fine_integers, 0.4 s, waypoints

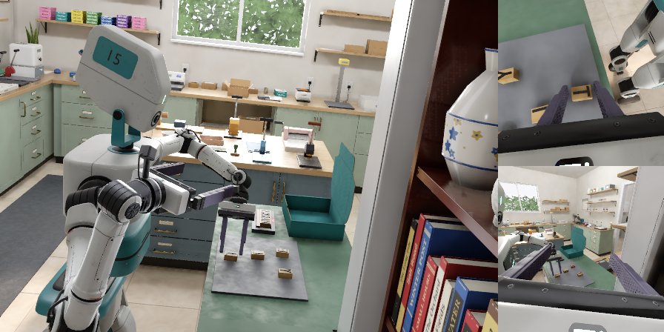R 330 -317 1330, 47 88 -7, 87 -48 -13, 128. L 389 223 902, -2 -60 -80, -100 3 0, 56. Base. Camera 449 -1414 1704, -2 96 -29, 99 5 10
33022,-31691,132972,-16563,-8477,-14271,12800,38891,22259,90214,18225,-18693,6126,5592,0,0,0

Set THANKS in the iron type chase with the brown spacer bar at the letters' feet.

33033,-31670,132954,-16562,-8476,-14270,12800,38891,22269,90242,18229,-18694,6128,3592,-1,-2,-2
